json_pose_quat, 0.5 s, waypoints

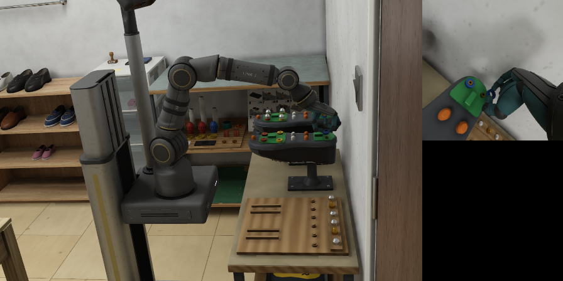R 567 8 192, 2 0 -100, 100 -1 2, 7, tips 15 25 90, 15 52 91, 6 37 54. Base. Camera 515 -1448 790, -20 90 -38, 98 17 -11
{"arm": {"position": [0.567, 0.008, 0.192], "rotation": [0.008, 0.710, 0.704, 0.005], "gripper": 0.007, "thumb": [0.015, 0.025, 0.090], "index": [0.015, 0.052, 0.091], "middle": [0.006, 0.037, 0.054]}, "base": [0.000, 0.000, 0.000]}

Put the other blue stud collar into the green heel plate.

{"arm": {"position": [0.567, 0.014, 0.179], "rotation": [0.008, 0.707, 0.707, 0.005], "gripper": 0.000, "thumb": [0.015, 0.027, 0.089], "index": [0.015, 0.049, 0.090]}}
